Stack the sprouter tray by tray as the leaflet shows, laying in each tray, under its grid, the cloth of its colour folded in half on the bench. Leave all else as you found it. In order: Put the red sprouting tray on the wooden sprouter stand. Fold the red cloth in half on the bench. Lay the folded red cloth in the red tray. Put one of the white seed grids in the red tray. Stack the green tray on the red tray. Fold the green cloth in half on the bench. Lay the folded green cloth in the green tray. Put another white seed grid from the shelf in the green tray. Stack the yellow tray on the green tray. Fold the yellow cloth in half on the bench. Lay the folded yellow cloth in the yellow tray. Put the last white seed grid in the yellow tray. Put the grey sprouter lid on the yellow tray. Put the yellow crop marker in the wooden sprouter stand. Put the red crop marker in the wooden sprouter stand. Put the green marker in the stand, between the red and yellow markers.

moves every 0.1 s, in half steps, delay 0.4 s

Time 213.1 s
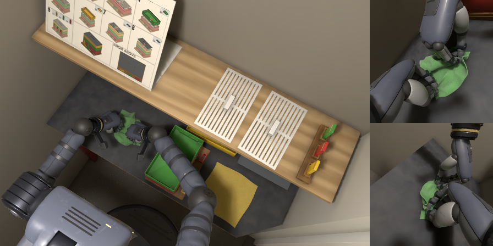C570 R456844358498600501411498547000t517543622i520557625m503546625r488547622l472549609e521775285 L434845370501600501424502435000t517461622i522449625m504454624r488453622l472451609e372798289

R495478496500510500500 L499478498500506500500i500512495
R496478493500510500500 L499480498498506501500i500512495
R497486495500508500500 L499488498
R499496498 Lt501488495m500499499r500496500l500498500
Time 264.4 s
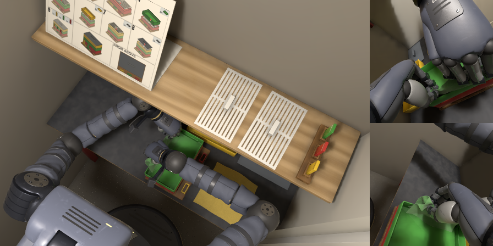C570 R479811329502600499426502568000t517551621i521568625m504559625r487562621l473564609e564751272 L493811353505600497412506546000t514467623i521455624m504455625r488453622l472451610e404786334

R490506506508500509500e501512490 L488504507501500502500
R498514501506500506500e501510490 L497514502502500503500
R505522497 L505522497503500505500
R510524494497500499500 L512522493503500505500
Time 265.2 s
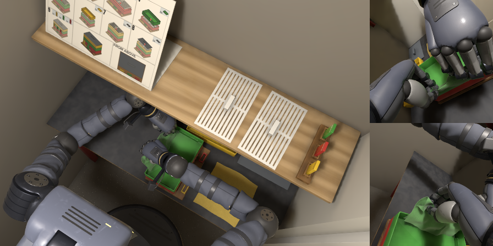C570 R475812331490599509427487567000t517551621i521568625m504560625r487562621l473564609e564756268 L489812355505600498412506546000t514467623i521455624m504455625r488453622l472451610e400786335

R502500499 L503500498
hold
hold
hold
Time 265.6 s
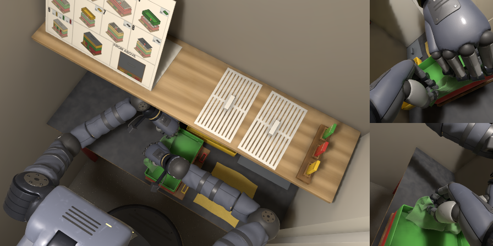C570 R477814329493599507427490567000t517551621i521568625m504559625r487562621l473564609e565756267 L492814354504600498412504546000t514467623i521455624m504455625r488453622l472451610e402786334

hold
R505500497499500498500 L503500498
R510500494496500498500 L509500495
R516500491494500494500 L515500489499500498500
R519500489493500492500 L520502486
R521502488492500493500 L522504487499500498500
R521504488492500493500 L522504487498500497500
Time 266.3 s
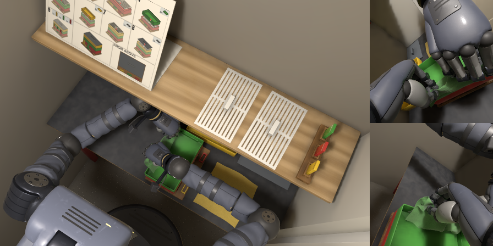C570 R478814329493600507427490567000t517551621i521568625m504559625r487562621l473564609e565756266 L492814354504600498412504546000t514467623i521455624m504455625r488453622l472451610e403786334

R521504488493500492500 L521506488497500495500e515510487
R521506488493500492500 L518508487496500493500
R519508489493500492500 L518508487496500493500
R520510491494500494500 L519508489496500493500
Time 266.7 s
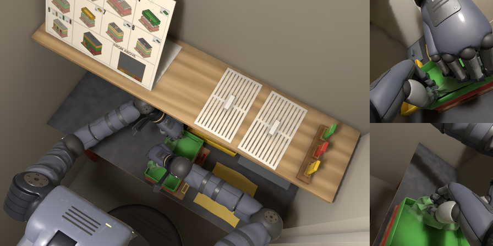C570 R482815327497600502426497568000t517551621i521568625m504559625r487562621l473564609e567753266 L496815351505600498412506546000t514467623i521455624m504455625r488453622l472451610e406787333

R520512491494500494500 L519512489495500491500
R519512489494500494500 L519512489495500491500
R517512490494500494500 L517512490498500492500
R517514490494500494500 L517514490498500492500
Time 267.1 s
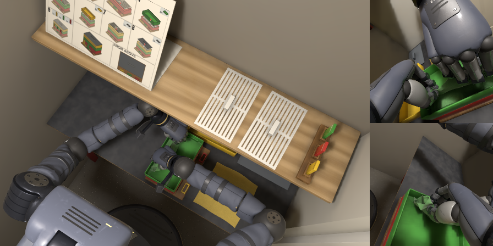C570 R486816324503600497427504568000t517551621i521568625m504559625r487562621l473564609e568751266 L501816348509599495412511546000t514467623i521455624m504455625r488453622l472451610e408789330

R517516490497500495500 L517516490495500491500
R517516490497500495500 L517516490495500491500
R517516490495500496500 L516516491496500493500
R516516491495500496500e503496498 L514518492496500493500
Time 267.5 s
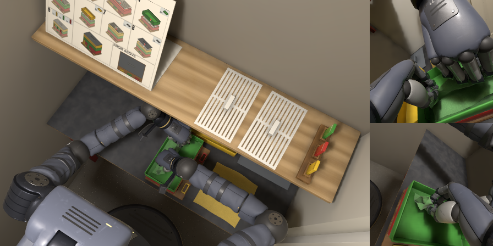C570 R490818322507600493427509567000t517551621i521568625m504559625r487562621l473564609e569750264 L504818346515599492413517546000t514467623i521455624m504455625r488453622l472451610e410791328

R509514492e502496499 L510514494499500494500
R507510496499500498500 L508510493498500497500
R503506498499500498500 L504506495
L502504499499500498500
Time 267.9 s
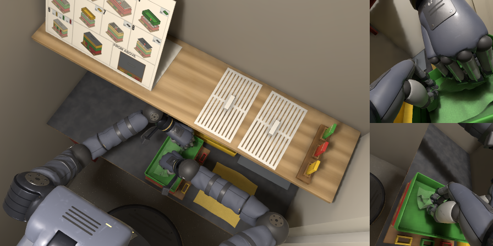C570 R495822320511599490427515567000t517551621i521568625m504559625r487562621l473564609e570750263 L509822344521597489414524545000t514467623i521455624m504455625r488453622l472451610e412792325

L498500501
R500500500
hold
L500500500
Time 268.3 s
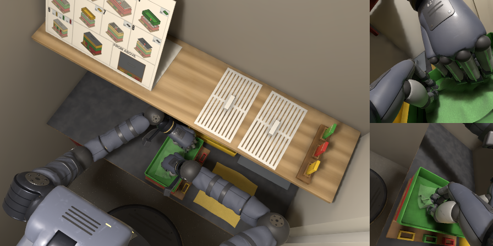C570 R497824319512599488428517567000t517551621i521568625m504559625r487562621l473564609e570750263 L511824343524596487415527545000t514467623i521455624m504455625r488453622l472451610e413793324

hold
R500506500499500498500t499496501i500499500m501500500r500501500l500501500 L500506500t501494499i500499500m500496500r500496500l499496500
R500512500498500497500t499485502i500498500m500503500r500503500l500503500 L500512500t501500500i500486503m500487501r499486501l499489500e494498506
R498510501t498478503i500498501m500506501r500504500l500504500 Lt501504501i500481503m500483502r500484500l500485500
R498504501t499481502 L498502501t501505501i500481502m500487500r501489500l501486500
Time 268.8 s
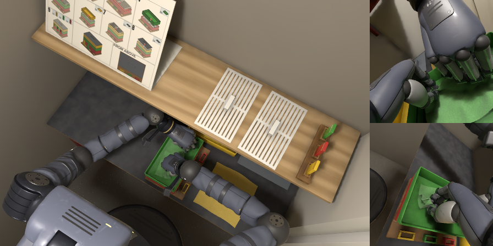C570 R497824319513599488428517567000t517551621i521568625m504559625r487562621l473564609e570750263 L511825343524596487415528545000t514467623i521455624m504455625r488453622l472451610e412793324

Lm500490500r501492499
Ri500499500m500501500 Li500495498l501495500
hold
hold
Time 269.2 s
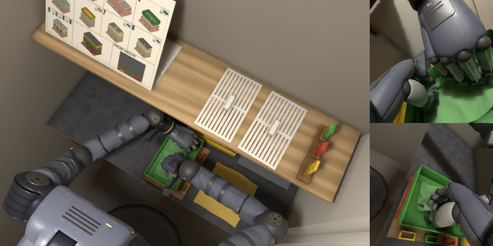C570 R497826319514598487428519567014t515536624i521566625m504563625r487565621l473567609e569751264 L511826343524596487415527545012t515469624i521442627m504442626r487440622l471439610e412793324

hold
hold
R498482501501500502500 L498480501501500502500
R493460504503502505500 L493458504
R484436505507502508500 L479440515502498503500
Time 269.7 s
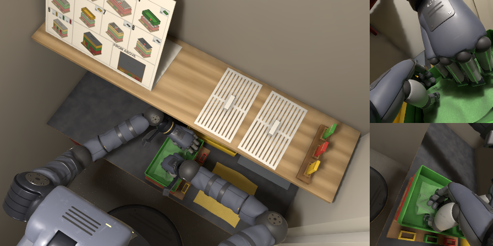C570 R496826319514598487428519567021t515529624i521565625m504565625r487566621l472568609e569751264 L510826343524596487415528545022t515472625i521435625m504435625r488434621l473432610e412793324

R476420502508502509500 L461434525503496505500
R472418500510504510500 L446442538504494507500
R475428496509506508500 L440460544502494508500
R485456497506504506500 L460478530500496504500
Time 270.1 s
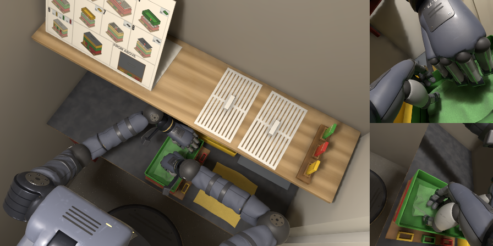C570 R495821319511599489428516567021t515529624i521565625m504565625r487566621l472568609e570749263 L509820343523596488415526545022t515472625i521435625m504435625r488434621l473432610e411792326

Re502486503 L486492512501498502500
hold
hold
R493462500499500503500t500496500i500504500m500504500r500504500l500504500 L469498523501494502500t500504500i500496500m500496500r500496500l500496500
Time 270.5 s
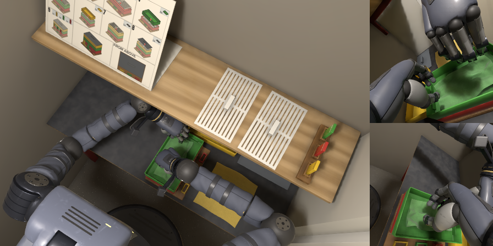C570 R490804319505600496429506570021t515529624i521565625m504565625r487566621l472568609e572745262 L498810352519598491412521542022t515472625i521435625m504435625r488434621l473432610e404789331

R484420500499500505500t500494500i500506500m500506500r500506500l500506500 L438496548501490502500t500506500i500494500m500494500r500494500l500494500
R480402502499498505500 L426496559501488502500
R480404502497498506500 L427496558499488503500
R487404501498498508500 L434496554499488503500
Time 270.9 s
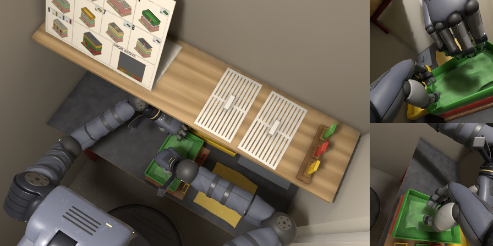C570 R490804319504600496429506571021t515529624i521565625m504565625r487566621l472568609e572743263 L498809352519598491411521541022t515472625i521435625m504435625r488434621l473432610e403788332

R491404501500500507500 L443498549501488502500
R493404500499500505500 L452498541501488502500
R493402500497498506500 L461498536502488503500
R499402503497496506500e499448503 L474500527501490502500e489496502
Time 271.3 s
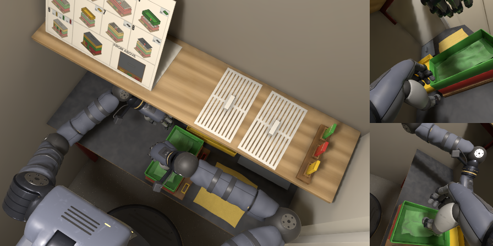C570 R485783320499600495428503570033t515523624i521571625m504571625r487572621l472573609e573734265 L481808365518598494407519533034t515477625i521429625m504429625r488428621l473427610e392786333

R505404504496494505500 L486500520501492502500
R510404506495492503500 L494500513500494500500
R513404506495490503500 L495498512500494500500
R519406510496490505500 L494500510
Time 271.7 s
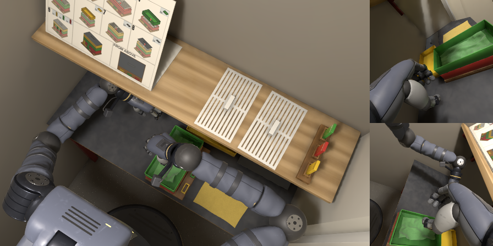C570 R484762320494600494428500569033t515523624i521571625m504571625r487572621l472573609e573725266 L472808374517598496405517525034t515478625i521429625m504429625r488428621l473427610e385783334

R524410514496490505500 L494500510500496500500
R537418520495488503500 L497500506500494500500
R552428525498486501500e493474504 L499500505
R567448533503488498500 L499500503500498500500
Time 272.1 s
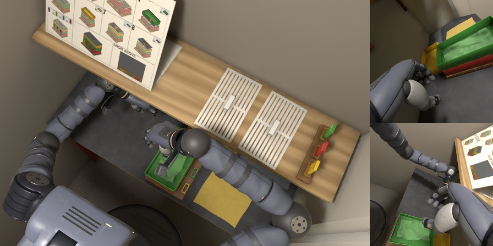C570 R486741321492599490423500564033t515523624i521571625m504571625r487572621l472574609e572715267 L470808377517598496404517520034t515478625i521429625m504429625r488428621l473427610e384783334

R578468538507490496500 L500500500500498500500
R584482541507490496500
R585488543506492494500
R584494549508494493500
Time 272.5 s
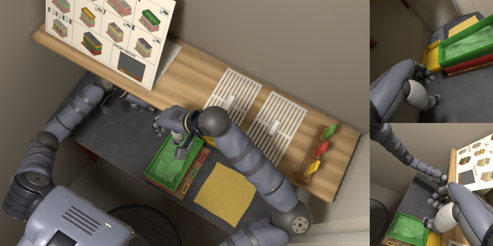C570 R493726324491599487419500558033t515523624i521571625m504571625r487572621l472574609e571710268 L469808378517598497403517518034t515478625i521429625m504429625r488428621l473427610e384783334

R578498552508494493500e493494508
R576502555507496496500e491496512
R575506558507500496500e486496520
R574514559e482498524
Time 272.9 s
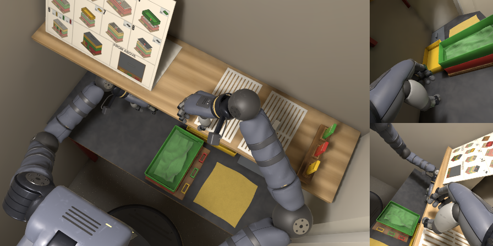C570 R513720335495600492414500552033t515523624i521571625m504571625r487572621l472574609e571710268 L470808378517598497403517517034t515478625i521429625m504429625r488428621l473427610e384783334

R569516559504500495500
R554514550505500497500
R537514536505500497500
R518508519
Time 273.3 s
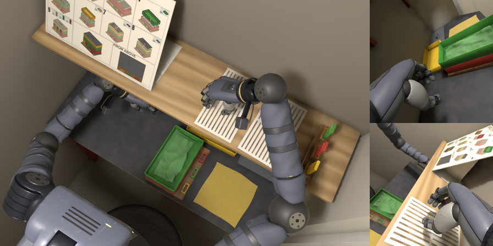C570 R530721347498600497413500550033t515523624i521571625m504571625r487572621l472574609e569709271 L469808378517598497403517517034t515478625i521429625m504429625r488428621l473427610e384783334

hold
hold
hold
hold
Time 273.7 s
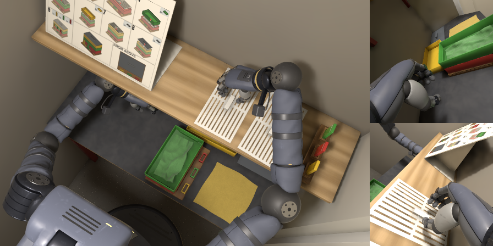C570 R541724357500600499413500550033t515523624i521571625m504571625r487572621l472574609e565709276 L469808378517598497403517517034t515478625i521429625m504429625r488428621l473427610e384783334

R503506501
R503514501
R501522502
R501528502
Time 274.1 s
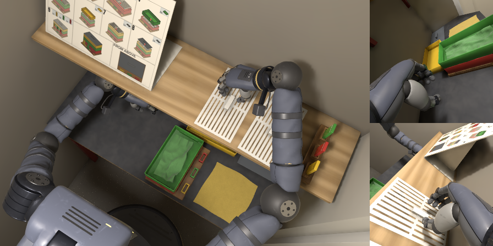C570 R541724357500600500413500550033t515523624i521571625m504571625r487572621l472574609e564709277 L469808378517598497403517517034t515478625i521429625m504429625r488428621l473427610e384783334

R501532502
R501530502
R501524502
R500518500
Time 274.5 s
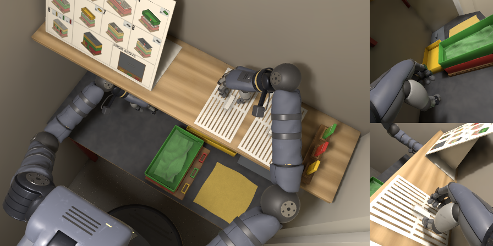C570 R541728357500600500413500550033t515523624i521571625m504571625r487572621l472574609e565711277 L470808378517598497403517517034t515478625i521429625m504429625r488428621l473427610e384783334

hold
R500502500
hold
hold
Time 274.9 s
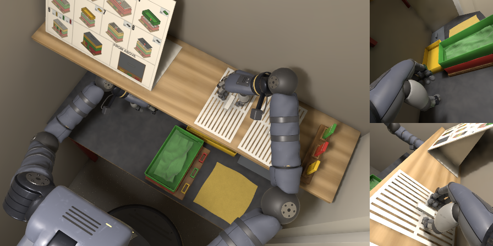C570 R541734358500600500413500550033t515523624i521571625m504571625r487572621l472574609e566714276 L470808378517598497403517517034t515478625i521429625m504429625r488428621l473427610e384783334

Rt500505500i500495500m500495500r500496500l500496500
hold
Rt500505500m500495500r500496500l500496500
Rt500504500i500495500m500495500r500496500l500495500
Rt500504500i500495500m500495500r500496500l500495500
Rt500504500i500495500m500495500r500496500l500494500
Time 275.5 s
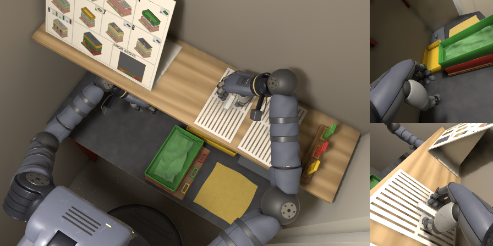C570 R541734358500600500413500550032t515523624i521571625m504570625r487571621l472573609e566715276 L469808378517598497403517517034t515478625i521429625m504429625r488428621l473427610e384783334

Rt500504500i500494500m500495500r500496500l500494500
Rt500504500i500494500m500495500r500496500l500494500
Rt500504500i500494500m500495500r500496500l500494500
Rt499500500i500493500m500499500r500496500l500494500
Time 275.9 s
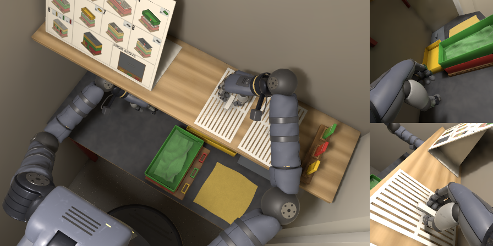C570 R541734358500600500413500550020t515529624i521565626m504563625r487566621l472567610e566715276 L469808378517598497403517517034t515478625i521429625m504429625r488428621l473427610e384783334

Rt500502499i500498499m500498499r500493500l500495500
Rt501510497i500495498m500497498r500492500
Rt502519494i500493497m500495498
Rt502522492i499490496m500495497
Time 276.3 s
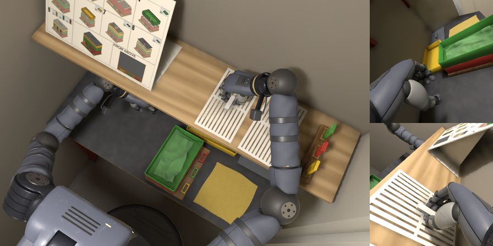C570 R541734358500600500413500550012t515532625i521559626m504559626r487561621l472559610e566715276 L469808378517598497403517517034t515478625i521429625m504429625r488428621l473427610e384783334

Rm500494498
Rt502520493i499489496m501493497l501499500
hold
hold
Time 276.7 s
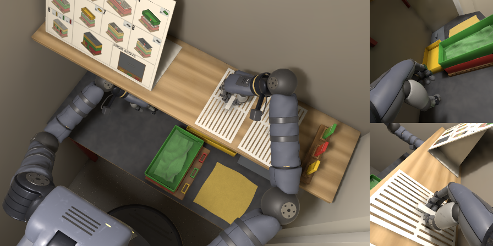C570 R541734358500600500413500550010t515533624i521558626m504558625r487553621l472555610e566715276 L469808378517598497403517517034t515478625i521429625m504429625r488428621l473427610e384783334

R500496500
R500488500
R499476498
R495468496e497478499
R490470490e501478495
R488474486
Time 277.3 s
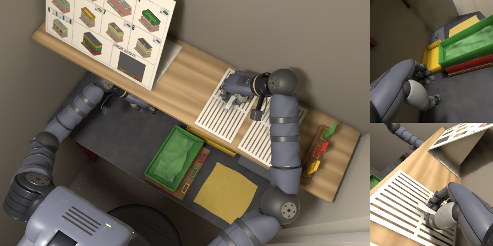C570 R541734358500600500413500550009t515534624i521558626m504558626r487552621l473554610e566715276 L469808378517598497403517517034t515478625i521429625m504429625r488428621l473427610e384783334

R484480484
R480484482
R483488482
R488492486
